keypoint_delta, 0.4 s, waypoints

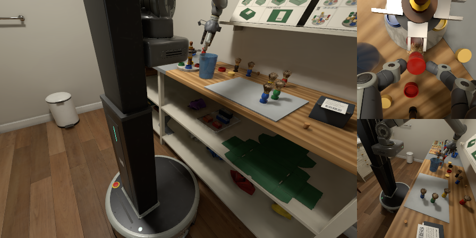R 206 214 1301, -20 98 5, 13 -2 99, 33, tips 0 -29 176, 30 115 164, 0 26 178, -30 115 164. Base. Camera 1226, 2 55 84, 100 -3 0

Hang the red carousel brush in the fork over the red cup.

R491498500516503515512503486t500503499i500499502m500495499r500498501 B500500500
